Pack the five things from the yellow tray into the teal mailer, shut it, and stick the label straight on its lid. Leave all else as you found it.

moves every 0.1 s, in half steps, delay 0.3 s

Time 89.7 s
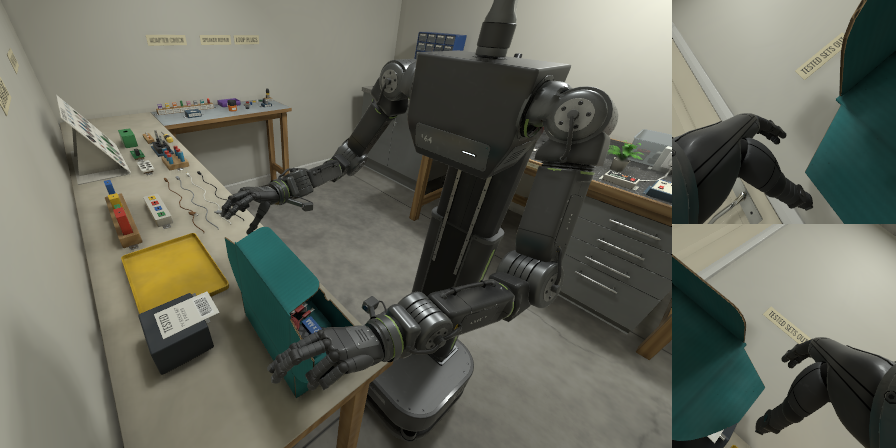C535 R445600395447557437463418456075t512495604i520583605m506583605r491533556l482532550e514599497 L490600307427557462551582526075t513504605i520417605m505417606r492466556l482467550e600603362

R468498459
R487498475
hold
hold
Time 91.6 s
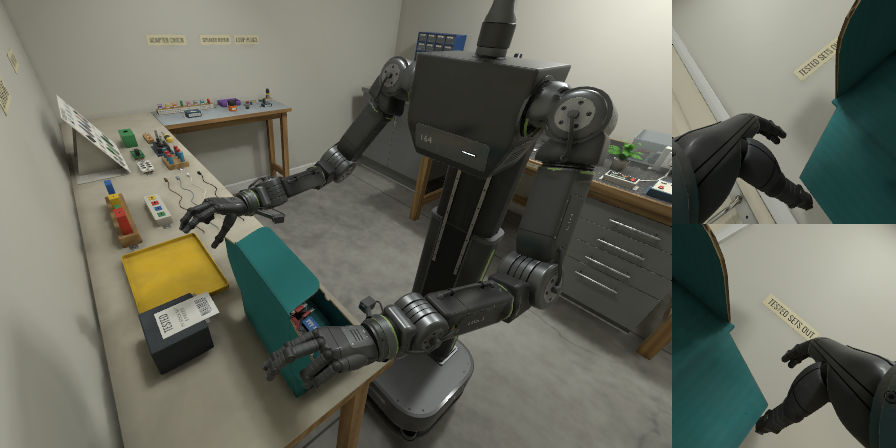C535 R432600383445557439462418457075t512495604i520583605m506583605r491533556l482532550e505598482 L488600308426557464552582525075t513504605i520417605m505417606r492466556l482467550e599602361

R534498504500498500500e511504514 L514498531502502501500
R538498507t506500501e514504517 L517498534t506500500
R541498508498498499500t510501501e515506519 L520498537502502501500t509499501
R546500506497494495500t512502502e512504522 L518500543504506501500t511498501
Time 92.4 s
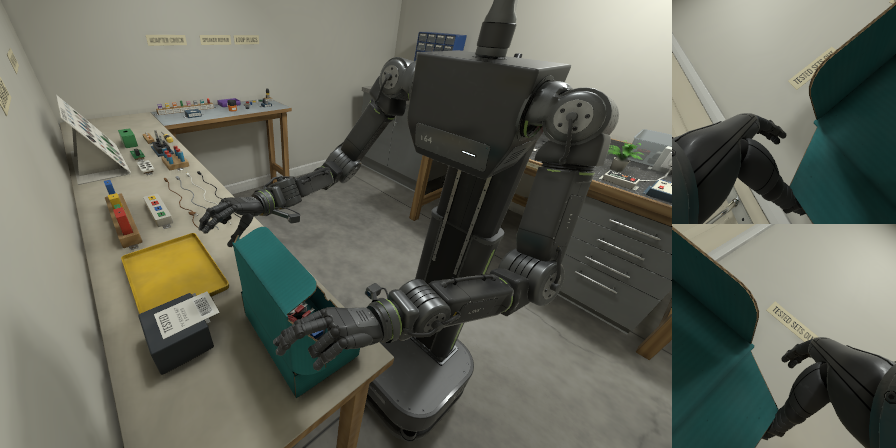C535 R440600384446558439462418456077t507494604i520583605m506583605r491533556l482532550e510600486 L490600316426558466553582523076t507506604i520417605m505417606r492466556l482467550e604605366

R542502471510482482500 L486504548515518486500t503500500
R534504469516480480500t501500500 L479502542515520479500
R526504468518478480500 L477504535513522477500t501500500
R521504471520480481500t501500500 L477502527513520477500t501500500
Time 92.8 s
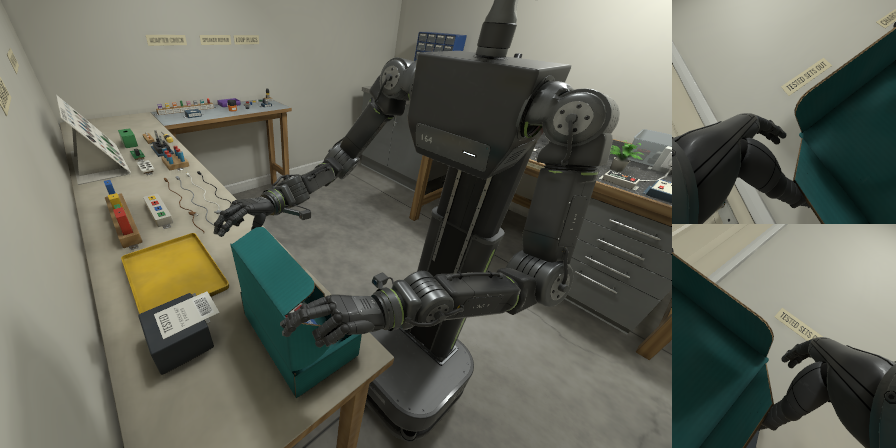C535 R450600382456561434461421453074t517497605i520583605m506583605r491533556l482532550e507598490 L492600325425561476557579524074t517504605i520417605m505417606r492466556l482467550e607605365

R516504475517482484500t501500500 L481504521511518478500
R511502484514488489500t501500500 L489502516508512486500t501500501
Rt501500500
Rt501500500 Lt501498501
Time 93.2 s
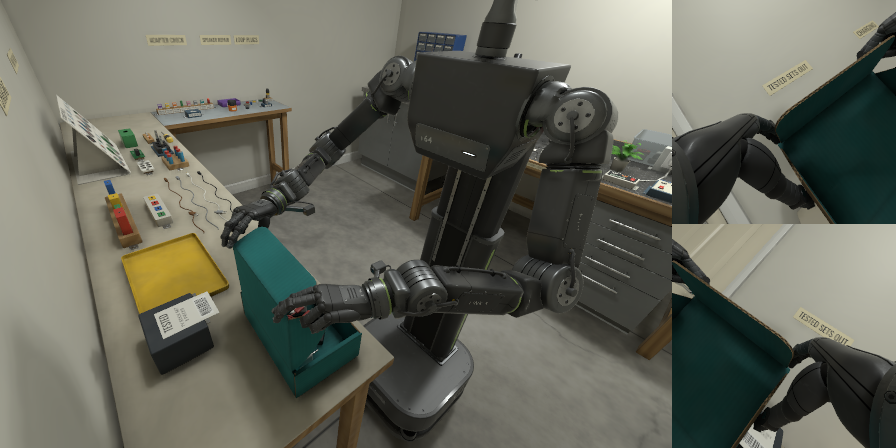C535 R455601376470571436459430441074t515496605i520583605m506583605r491533556l482532550e495589491 L488602331431572490569569522075t515505604i520417605m505417606r492466556l482467550e605601357

Rt501500500 Lt502498500
L502498501500500500500t502498500
L500498500
Lt502498500
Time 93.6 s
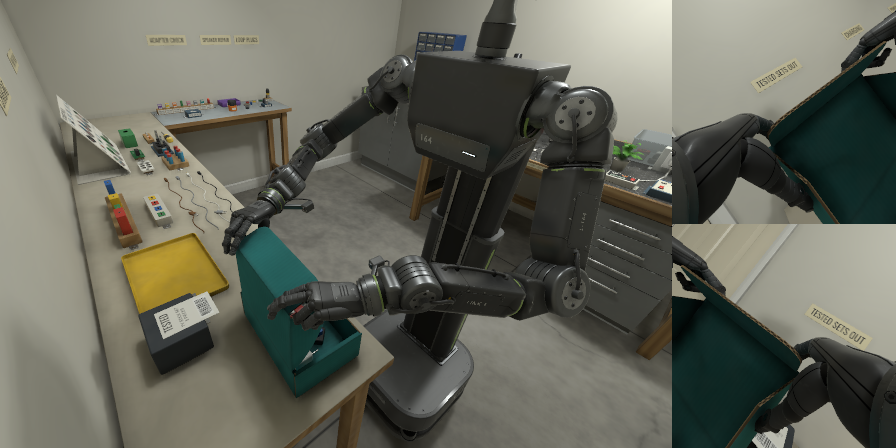C535 R456602374477576440459436435075t513496605i520583605m506583605r491533556l482532550e489584490 L487602333435576496574564521076t513506605i520417605m505417606r492466556l482467550e604599353

hold
R505502504498500501500 L505500504499500502500
R507508506495498503500 L510506507496498505500
R515512513491498508500 L519510514493498510500
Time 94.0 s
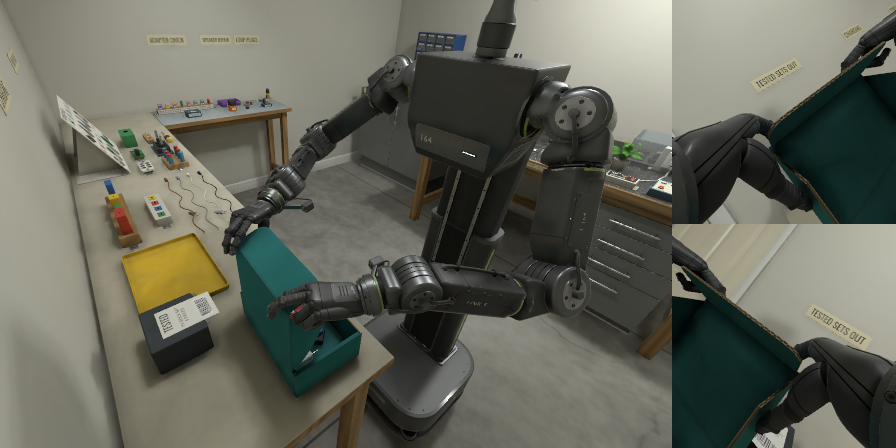C535 R456602374477576440459436435075t513495604i520583605m506583605r491533556l482532550e489584490 L486602333436576496574564520076t513505604i520417605m505417606r492466556l482467550e604599353

R523512520490498514500 L527512521490498514500
R532512524487500517500 L532514526489498517500
R536514525486500519500 L536514527486500519500
R538516528484500520500 L537516530485500521500
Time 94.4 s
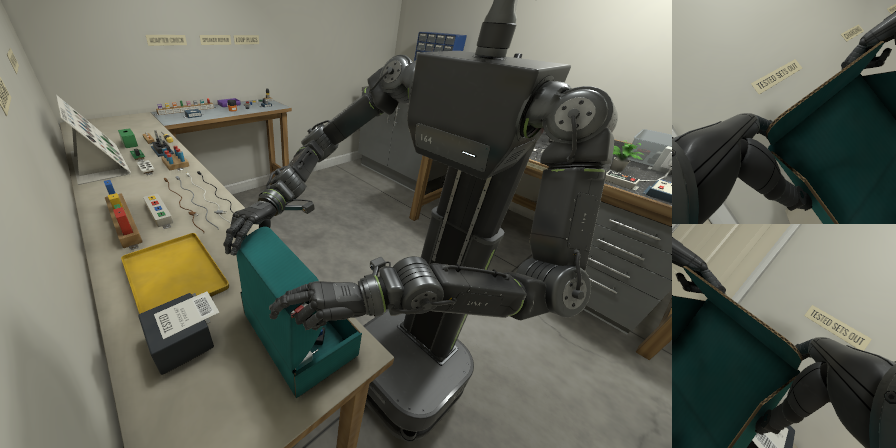C535 R457603375477575438461434436075t513495604i520583605m506583605r491533556l482532550e491585491 L487603334434575494573566520074t512504604i520417605m505417606r492466556l482467550e606600354

R539518529483500522500t502500500 L539520530483500522500
R539522529480500523500 L539524530482500524500t503500500
R541528531479502527500 L539530530480500525500t504501500
R542534533 L542534533486500519500i501502500
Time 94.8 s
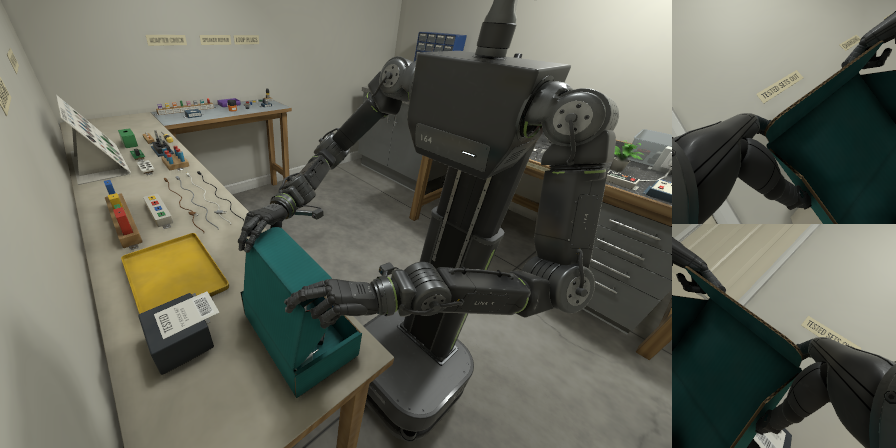C535 R461605378471568433467427440075t512496604i520583605m506583605r491533556l482532550e502593495 L492605337427568489566573515074t512503604i520417605m505417606r492466556l482467550e613603360

R545536537496502505500 L546534535496500505500
R544532536510500488500 L545530532510500488500i501504501
R533524535518500474500i500498501 L541524525520500475500i500504501
R526516533525500466500i500497501 L538518520527500464500
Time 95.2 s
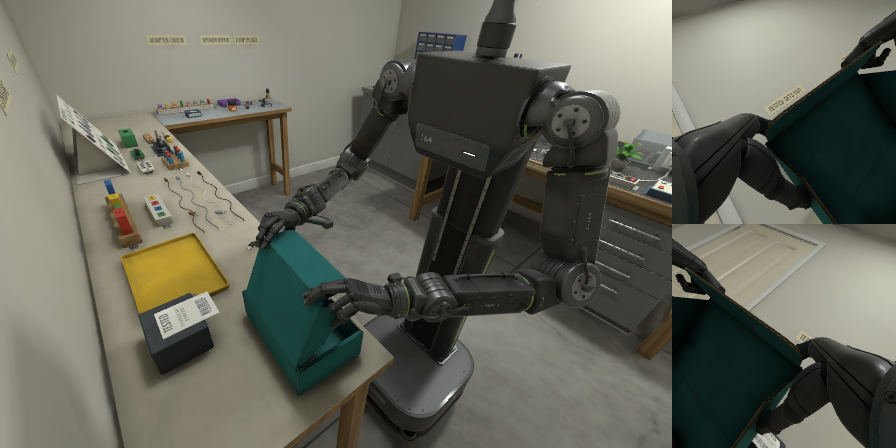C535 R468609384461555426479416449076t512495604i520584605m506583605r491533556l482532550e521603495 L499609343418555482555584507075t513504604i520414605m505417606r492466556l482467550e620604365

R522514532530500461500e401432558 L535514515530500461500i499504501
R522516530527500466500i500497500e415436546 L534514512527500466500t501500500i499504501
R519518527e455460530 L529516509t499500500
R516520522509500490500t499501500e492484519 L524520509507500490500t498500500i499504501
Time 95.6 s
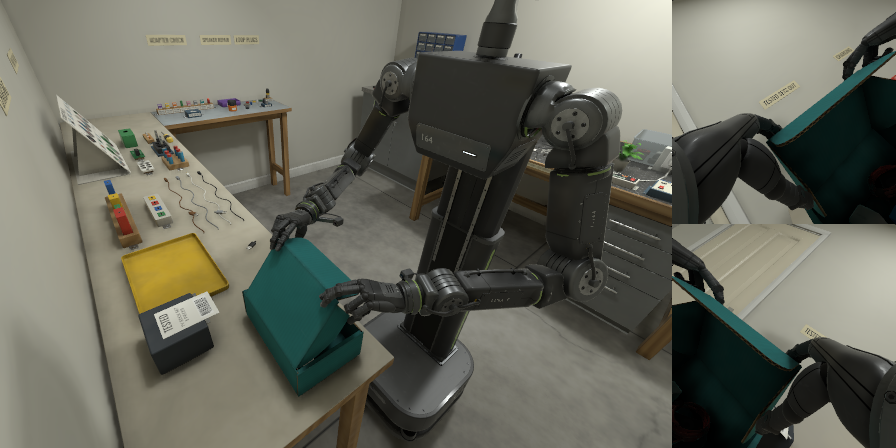C535 R474613389468564430470423443076t513495604i520584605m506583605r491533556l482532550e521600503 L506614347424564487563577513076t514505604i521416605m505417606r492466556l482467550e627605369

R516522517t499500500e513500512 L521522508t498500500
R513518512e517504507 L517518507t498500500
Rt499500500e511504503
hold
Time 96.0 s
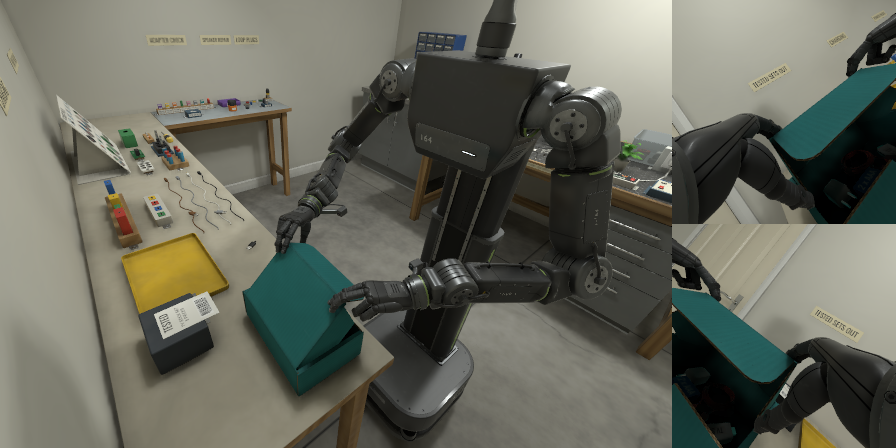C535 R477617394478576439460436435075t514495604i520583605m506583605r491533556l482532550e511593509 L511617349435576495574564521075t514505604i520416605m505417606r492466556l482467550e630604370

R501502502
hold
hold
R499478510507502498500i499498501
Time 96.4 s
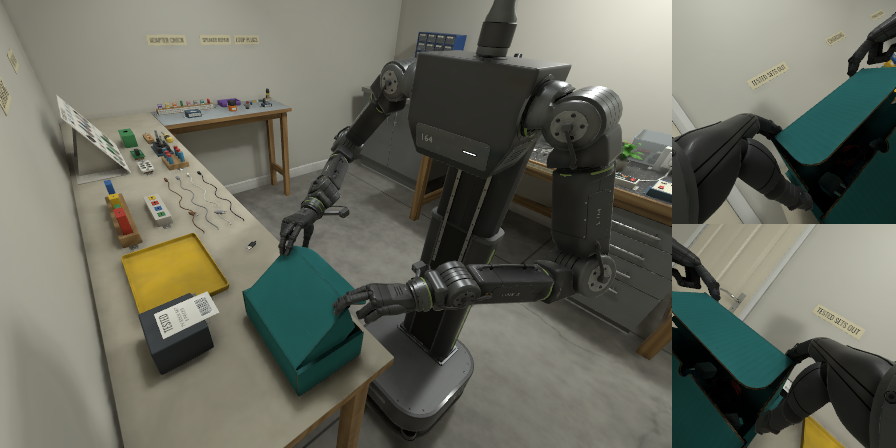C535 R479619395478576439459436435075t513495604i520583605m506583605r491533556l482532550e514593510 L513619350435576496574564521075t513505604i520417605m505417606r492466556l482467550e631604370

R499456518514504496500
R506438521521508492500i500499501
R519434512526512489500i500501500
R545446482531518486500e456498453
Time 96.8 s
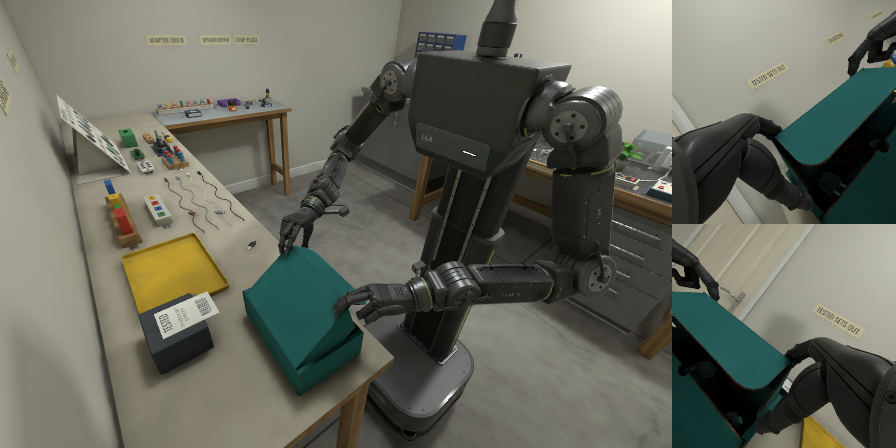C535 R479618396479578441459438434075t513495604i520582606m506583605r491533556l482532550e513593510 L513619350435576496574564521075t513505604i520417605m505417606r492466556l482467550e631604370

R570462448531522486500e484544401 Li500503501
R584478423526522489500e511572366
R587490411519518491500e530574352
R584500408514512494500
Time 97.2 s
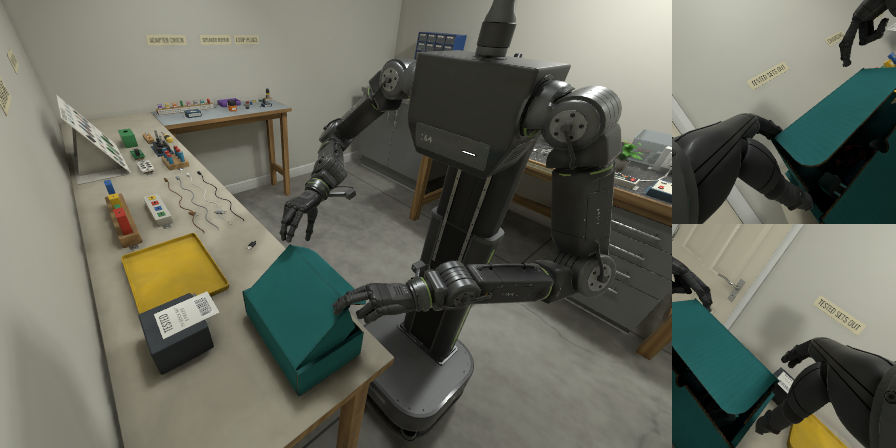C535 R482609397480587454449451429075t513495604i520583606m506583605r491533556l482532550e504586510 L513619350435576496574564521075t513505604i520417605m505417606r492466556l482467550e631604370

R577506410512510495500
R560520426 L501492490495504494500
R543534446507504498500 L501484475491510487500
R525542464505500497500 L500474458487516480500
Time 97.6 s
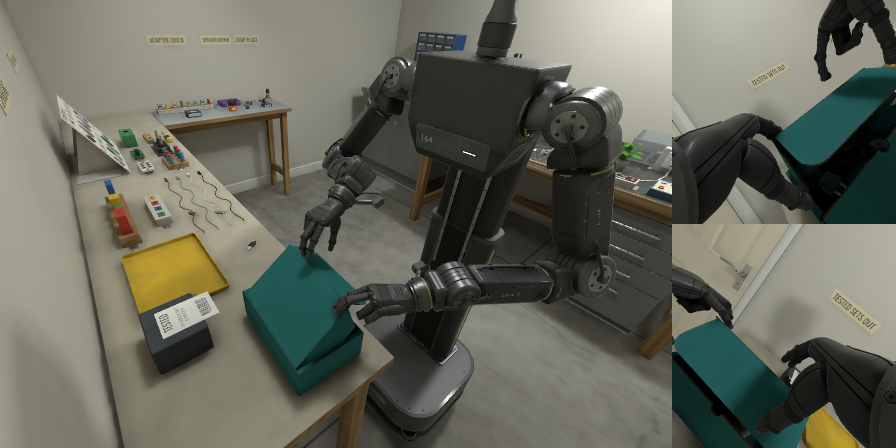C535 R496608382481592467440462430075t513495604i520583606m506583605r491533556l482532550e507598488 L513619350435576496574564521075t513505604i520417606m505417606r492466556l482467550e631604371

R515542477503500497500 L497470447483520474500e486450387
R508532488 L488474444479524471500i500500499e471442381
Ri501499500 L475482444478528468500i500498499e455436386
Ri501498500 L457494449476530470500i500497499e434440399
